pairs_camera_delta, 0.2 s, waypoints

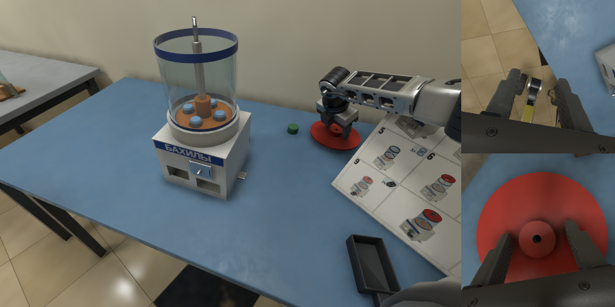R 348 -79 697, 41 48 78, 49 61 -62, 62. L -372 -113 297, 0 72 70, 89 -31 32, 42. Base. Head -20 44. Camera 457, 0 -72 -70

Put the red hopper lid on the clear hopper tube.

R: position x=+0 y=-1 z=+0 rotation rx=-0.2 ry=+0.2 rz=-0.2 | base forward=+0 left=+0 turn_left=+0.0
